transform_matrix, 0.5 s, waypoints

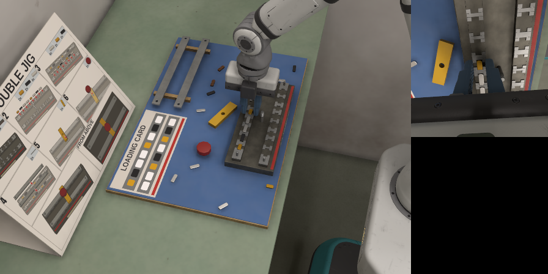R 479 -89 53, 0 0 -100, -100 -6 0, 18. Camera 269 738 991, 23 -59 -77, -94 -33 -3
matrix: 0.061 -0.998 0.005 0.479 -0.998 -0.061 0.001 -0.089 0.000 -0.005 -1.000 0.053; gripper: 0.018

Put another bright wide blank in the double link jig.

matrix: -0.170 -0.985 0.005 0.498 -0.985 0.170 -0.001 -0.088 0.000 -0.005 -1.000 0.066
